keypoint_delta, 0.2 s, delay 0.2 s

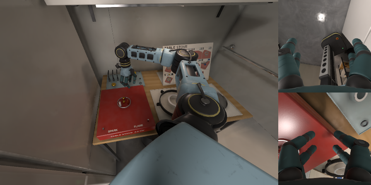R -66 435 483, 9 99 -7, 57 0 82, 38, tips 18 -27 131, 19 27 131, -19 27 131, -19 -27 131. L -376 261 -363, -1 100 -8, -28 7 96, 112, tips 19 66 131, 19 -66 131, -19 -66 131, -19 66 131. Base. Head -50 47. Camera 1394, 0 74 68, 100 0 0

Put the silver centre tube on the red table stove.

R488532606508499499508499488t500500500i500500500m500500500r500500500 L500500500 B500500500
